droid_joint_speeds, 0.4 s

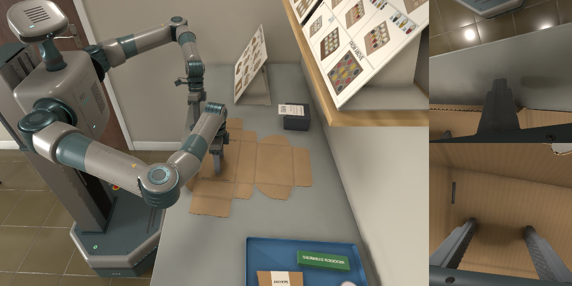R joints 82 28 -85 99 -98 92 -102, 610 -108 15, 2 0 -100, 13 99 0, 79. L joints 95 42 -101 120 -85 66 -112, 506 114 39, -4 -27 -96, 13 95 -28, 0. Torso joints 604. Base. Camera 644 -861 845, -5 72 -69, 100 2 -5

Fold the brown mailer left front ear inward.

[0.00, 0.00, 0.00, 0.00, 0.00, 0.00, 0.00, 0.38, 0.01, -0.03, 0.04, -0.21, 0.11, 0.06, -0.21, 1.00, 0.000, 0.000, 0.000, 0.000]
